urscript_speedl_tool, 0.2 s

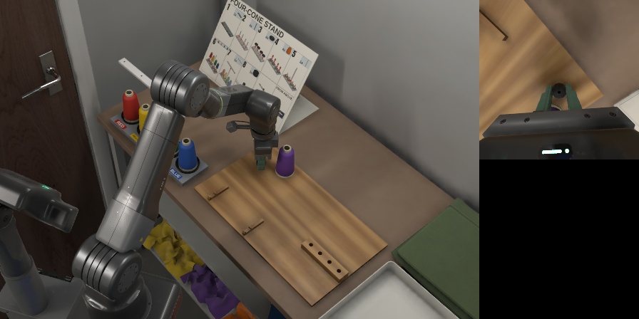R 79 1442 1225, 0 100 0, -4 0 100, 26. Base. Camera 1469, 1 76 65, 100 -1 0

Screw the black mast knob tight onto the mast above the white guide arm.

speedl(in_tool([0.005, 0.004, -0.095, 0.00, 0.01, -0.04]), a=5)
rq_move(209)
set_base([0.000, 0.000, 0.00])
